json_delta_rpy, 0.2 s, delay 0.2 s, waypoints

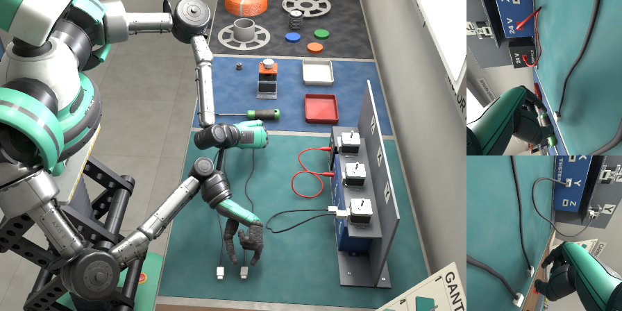R 471 -202 899, 2 -81 -59, 100 3 0, 14, tips 16 27 124, 15 68 125, 7 43 74, -10 40 66, -22 40 59. L 475 214 897, 1 81 -59, -100 1 -1, 14, tips 15 -26 124, 15 -67 125, 7 -44 75, -10 -40 66, -21 -39 60. Base. Camera 499 -865 1840, -6 73 -68, 100 7 0

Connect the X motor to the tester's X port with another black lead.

{"right": {"position": {"x": 0.6, "y": 0.1, "z": -7.6}, "rotation": {"roll": -0.1, "pitch": -0.1, "yaw": 0.1}, "grip": 0.15, "thumb": {"thumb_x": 0.1, "thumb_y": 0.6, "thumb_z": -0.3}, "index": {"index_x": -0.1, "index_y": 0.4, "index_z": -0.1}, "middle": {"middle_x": 0.0, "middle_y": 0.1, "middle_z": 0.2}, "ring": {"ring_x": -0.1, "ring_y": 0.3, "ring_z": -1.1}, "little": {"little_x": 0.1, "little_y": 0.0, "little_z": 0.1}}, "left": {"position": {"x": -0.1, "y": 1.1, "z": -7.2}, "grip": 0.16, "thumb": {"thumb_x": -0.2, "thumb_y": 0.5, "thumb_z": 0.3}, "index": {"index_x": -0.5, "index_y": -0.3, "index_z": 0.1}, "middle": {"middle_x": 0.0, "middle_y": 0.1, "middle_z": 0.0}, "ring": {"ring_x": 0.0, "ring_y": 0.1, "ring_z": 0.0}, "little": {"little_x": 0.2, "little_y": 0.0, "little_z": 0.1}}, "base": {"forward": 0.1, "left": 0.0, "turn_left": 0.0}}
